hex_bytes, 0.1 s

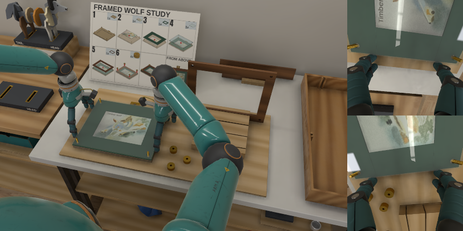R -45 801 679, -3 100 -1, 31 2 95, 120, tips 0 -70 145, 12 67 147, -12 68 147. L -332 804 749, 4 100 -2, -17 -1 -99, 121, tips 0 70 145, 12 -67 147, -12 -68 146. Base. Camera 1636, -1 73 69, 100 2 0

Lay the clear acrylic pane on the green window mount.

8008008008008008000AF8008008008008008008008008007FF7FF8058008008000B9800800800800800800800800800800800800
